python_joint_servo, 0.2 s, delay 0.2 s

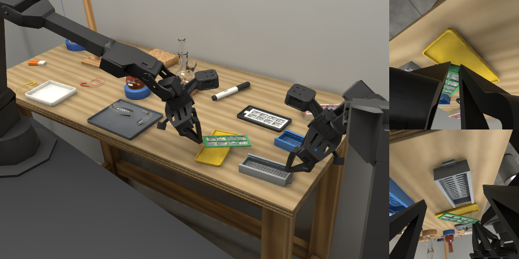R joints 28 20 98 42 58 -95, 413 -152 66, -11 58 -81, -98 -19 0, 66. L joints 58 17 101 -13 38 30, 347 66 58, 34 -29 -90, 60 80 -3, 11. Camera -225 -530 639, 57 60 -56, 70 -71 -6
right.servo_j([0.489, 0.353, 1.705, 0.728, 1.009, -1.650])
right.gripper.move(0.066)
left.servo_j([1.009, 0.291, 1.765, -0.221, 0.657, 0.522])
left.gripper.move(0.011)

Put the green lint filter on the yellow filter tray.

right.servo_j([0.398, 0.270, 1.688, 0.685, 1.131, -1.635])
right.gripper.move(0.065)
left.servo_j([1.112, 0.371, 1.635, -0.442, 0.850, 1.114])
left.gripper.move(0.001)
